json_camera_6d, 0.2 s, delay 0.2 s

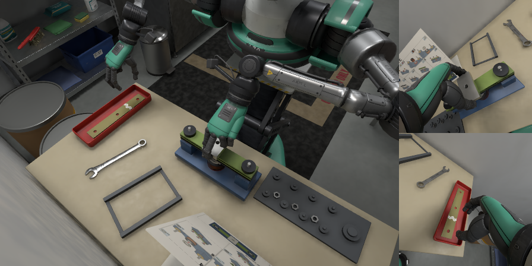R -256 -181 878, 4 60 80, -75 55 -37, 54, tips 15 12 125, 24 81 125, 7 81 125, -10 40 66, -22 39 60. L 51 25 683, 4 59 80, 62 -64 45, 76, tips 15 -4 125, 24 -97 127, 6 -94 125, -10 -43 56, -22 -41 51. Base. Camera 1542, -3 -60 -80
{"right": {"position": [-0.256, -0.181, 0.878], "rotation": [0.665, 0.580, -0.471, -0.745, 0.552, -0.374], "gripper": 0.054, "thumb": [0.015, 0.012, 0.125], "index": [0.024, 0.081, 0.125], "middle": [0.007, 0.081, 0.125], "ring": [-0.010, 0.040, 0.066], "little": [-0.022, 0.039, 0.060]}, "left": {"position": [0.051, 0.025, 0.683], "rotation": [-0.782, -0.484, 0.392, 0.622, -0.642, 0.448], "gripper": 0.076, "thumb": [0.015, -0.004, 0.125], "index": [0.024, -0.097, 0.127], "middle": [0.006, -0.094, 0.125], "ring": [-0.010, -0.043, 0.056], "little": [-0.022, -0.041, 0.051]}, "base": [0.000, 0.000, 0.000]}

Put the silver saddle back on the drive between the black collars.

{"right": {"position": [-0.256, -0.181, 0.878], "rotation": [0.665, 0.580, -0.471, -0.745, 0.552, -0.374], "gripper": 0.054, "thumb": [0.015, 0.013, 0.125], "index": [0.023, 0.081, 0.125], "middle": [0.007, 0.081, 0.125], "ring": [-0.010, 0.040, 0.065], "little": [-0.021, 0.039, 0.059]}, "left": {"position": [0.051, 0.027, 0.687], "rotation": [-0.782, -0.484, 0.392, 0.622, -0.642, 0.448], "gripper": 0.062, "thumb": [0.015, -0.018, 0.125], "index": [0.023, -0.095, 0.127], "middle": [0.006, -0.082, 0.124], "ring": [-0.010, -0.043, 0.056], "little": [-0.021, -0.041, 0.052]}, "base": [0.000, 0.000, 0.000]}
